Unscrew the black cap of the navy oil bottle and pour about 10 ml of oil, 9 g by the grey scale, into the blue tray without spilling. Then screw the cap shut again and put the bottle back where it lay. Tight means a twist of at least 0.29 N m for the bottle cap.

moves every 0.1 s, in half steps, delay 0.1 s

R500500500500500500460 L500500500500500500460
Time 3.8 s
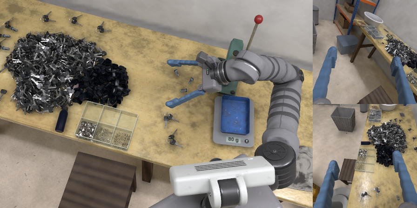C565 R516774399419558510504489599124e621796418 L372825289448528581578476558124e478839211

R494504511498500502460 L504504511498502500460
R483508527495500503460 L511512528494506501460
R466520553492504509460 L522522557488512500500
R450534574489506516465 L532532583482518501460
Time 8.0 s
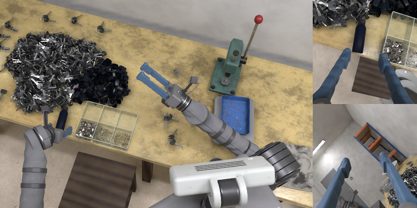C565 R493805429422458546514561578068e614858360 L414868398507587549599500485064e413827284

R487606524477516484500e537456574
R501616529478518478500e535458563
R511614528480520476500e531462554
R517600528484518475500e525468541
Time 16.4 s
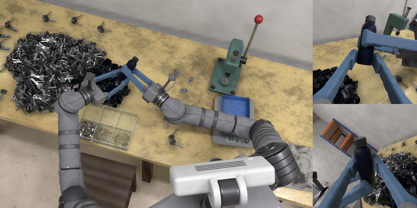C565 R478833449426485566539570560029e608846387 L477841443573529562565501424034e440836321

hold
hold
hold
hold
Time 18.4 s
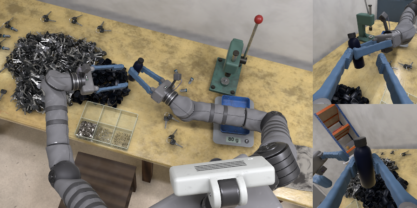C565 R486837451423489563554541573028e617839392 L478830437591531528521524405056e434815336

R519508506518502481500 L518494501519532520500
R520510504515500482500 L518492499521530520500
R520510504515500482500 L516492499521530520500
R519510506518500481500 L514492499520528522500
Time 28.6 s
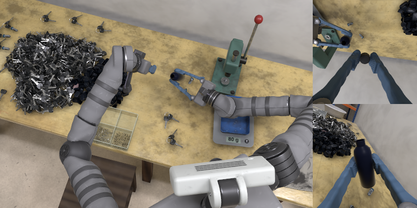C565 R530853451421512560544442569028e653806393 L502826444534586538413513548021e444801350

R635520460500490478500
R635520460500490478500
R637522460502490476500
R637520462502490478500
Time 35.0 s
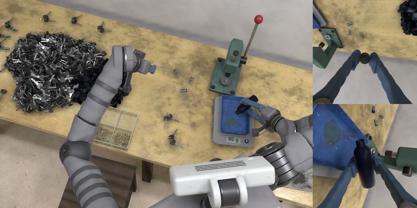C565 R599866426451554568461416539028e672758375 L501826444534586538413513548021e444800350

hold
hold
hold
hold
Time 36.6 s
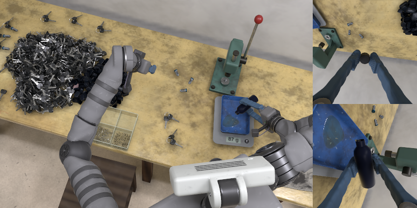C565 R599866426452554569461416538028e672759375 L501826444534586538413513548021e444800350

hold
hold
hold
hold
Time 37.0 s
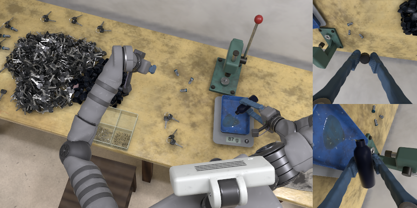C565 R599866426452554569461416538028e672759375 L501826444534586538413513548021e444800350

hold
hold
hold
hold
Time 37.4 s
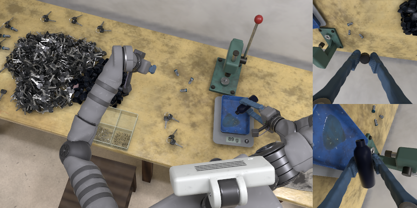C565 R599866426452554569461416538028e672759375 L501826444534586538413513548021e444800350

hold
R500500500493500507500
R498500500487500514500
R498498500481500525500
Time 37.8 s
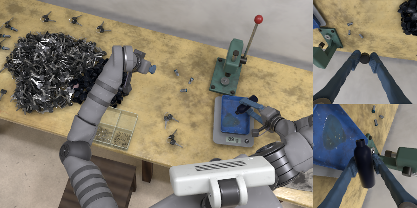C565 R599866426451554568461416539028e672759375 L501826444534586538413513548021e444800350

R496498497476500530500
R496498497473500534500
R497498495473500534500
R497498495473500536500
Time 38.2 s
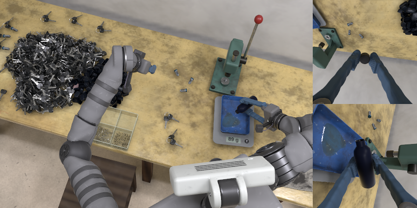C565 R598866426443554562475417549028e672757374 L501826444534586538413513548021e444800350

R495496495471500535500
R491494494471500535500
R485492495471500535500
R461488503475502536500
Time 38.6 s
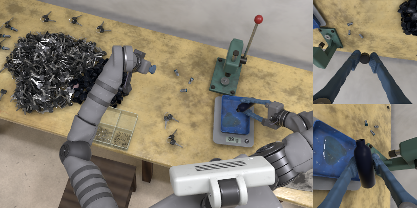C565 R597865425432550553492422563028e672757374 L501826444534586538413513548021e444800350

R436484515479504535500
R407480530486506532500
R389478539493508529500 L500500500500500498500
R376478544497508526500
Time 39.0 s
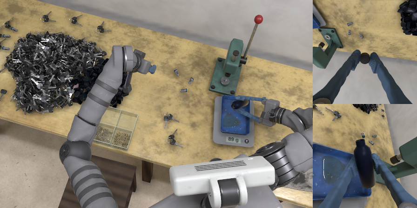C565 R588863427423542549508431572028e672762376 L501826444534586538413513548021e444800350

R374478546500508522500
R374476546500510522500
R376476544500510522500
R376478544498510522500
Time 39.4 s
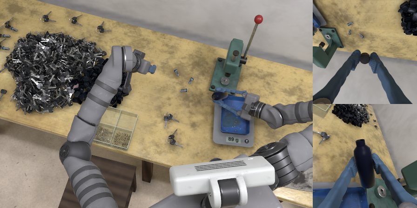C565 R564859436420529552523434572028e668780383 L502826444535586538413514548021e444801350

R376478546498510520500
R376478546498510520500e443592546
R376478546500510522500
R376478544500508522500
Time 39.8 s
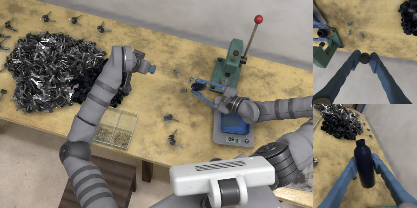C565 R546855443420521556534438571028e662792389 L502826444535586538413514548021e444801350

R376478546500510522500
R374476546500510520500
R376476542498510520500
R392474535499508518500
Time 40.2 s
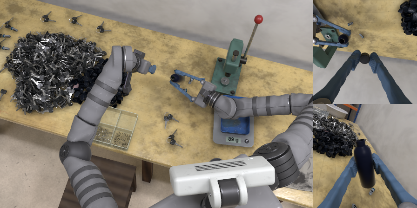C565 R524852451421510560545444569028e649807396 L501826444535586538413514548021e444801350

R412476527499506514500
R447482515501504508500
R474492507
hold
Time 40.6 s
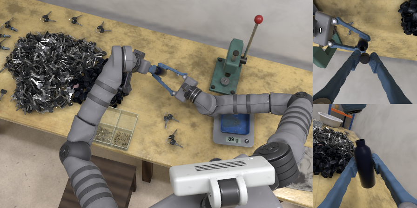C565 R508848456422503563553448568028e636817401 L501826444535586538413514548021e444801350

hold
hold
hold
hold
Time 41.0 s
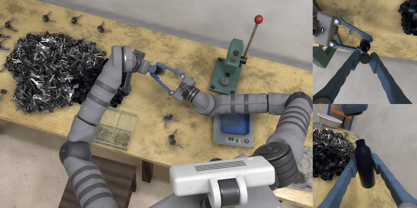C565 R507847456423503563553449567028e635817401 L501826444535586538413514548021e443801350

hold
hold
hold
hold
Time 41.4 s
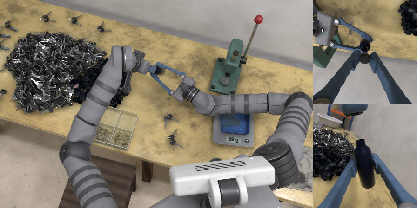C565 R507847456423503563553449567028e635817401 L501826444535586538413514548021e443801350

hold
L503510505
L509522508
L514536515
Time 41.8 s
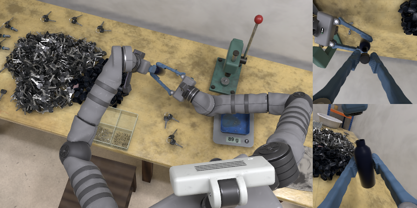C565 R507847456423503563553448567028e635817401 L502827444535586538413514548021e444801350

L517542517
L513538517
L512528512
L507518507
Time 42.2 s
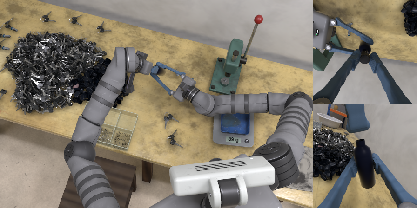C565 R507847456423503563553449567028e635817401 L504833447535586538414514548021e447804351

L505512505
L503510505
L503508505
L503510505
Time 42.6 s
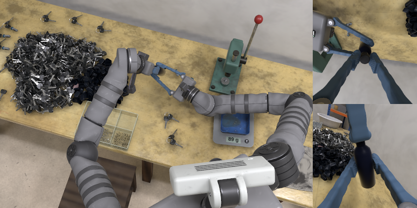C565 R507847456423503563553449567028e635817401 L505836448535586538414514548021e449805351

L503510505
L504508503
hold
hold
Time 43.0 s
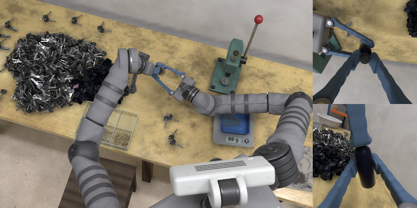C565 R507847456423503563553449567028e635817401 L506837449535586538414514548021e449805351

hold
hold
L500502502508518510500
L500502502517540519500
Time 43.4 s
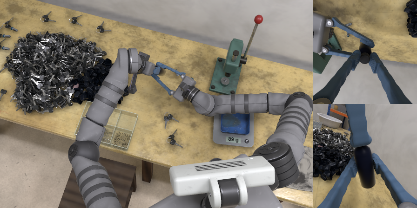C565 R507847456423503563553449567028e635817401 L506837449535586538414514548021e449805351

L500502502529572532500
L500502500539594542500
L500502500544608549500
L502502500548614551500
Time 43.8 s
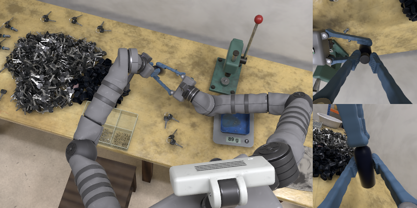C565 R507847456423503563553448567028e635817401 L506837449535586538435493576021e447802351

L502502500547616553500
L502502500547616553500
L502502500548616551500
L502502500546616551500
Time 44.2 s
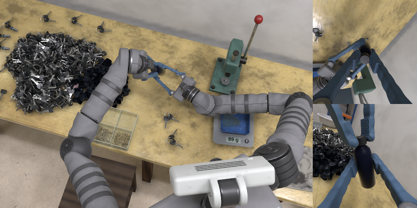C565 R507847456423503563553448567028e635817401 L506837449534586538502459591021e444796352

L502502500546616551500
L502502500548616551500
L502502500548616551500e494480501
L500502500548616551500
